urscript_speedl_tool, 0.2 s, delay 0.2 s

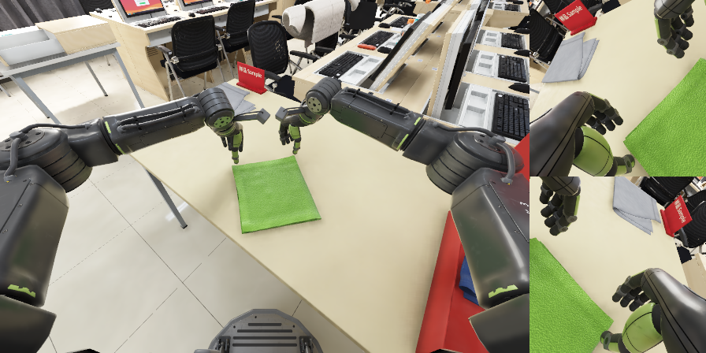R 83 437 517, 4 100 -9, -45 10 89, 44, tips 15 17 124, 21 76 125, 4 76 125, -13 77 122, -27 78 110. L -86 437 478, 0 99 -11, -3 -11 -99, 44, tips 15 -17 125, 21 -76 125, 4 -76 125, -13 -77 121, -28 -78 110. Base. Head 0 49. Camera 523, 0 75 66, 100 0 0

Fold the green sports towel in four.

speedl(in_tool([-0.004, 0.019, 0.063, 0.00, 0.00, 0.00]), a=5) # right
rq_move(137) # right
set_thumb([0.000, 0.000, 0.000]) # right
set_index([0.000, 0.000, 0.000]) # right
set_middle([0.000, 0.000, 0.000]) # right
set_ring([0.000, 0.000, 0.000]) # right
set_little([0.000, 0.000, 0.000]) # right
speedl(in_tool([-0.010, -0.023, 0.062, -0.02, 0.00, 0.00]), a=5) # left
rq_move(137) # left
set_thumb([0.000, 0.000, 0.000]) # left
set_index([0.000, 0.000, 0.000]) # left
set_middle([0.000, 0.000, 0.000]) # left
set_ring([0.000, 0.000, 0.000]) # left
set_little([0.000, 0.000, 0.000]) # left
set_base([0.000, 0.000, 0.00])
set_head([0.00, 0.00])
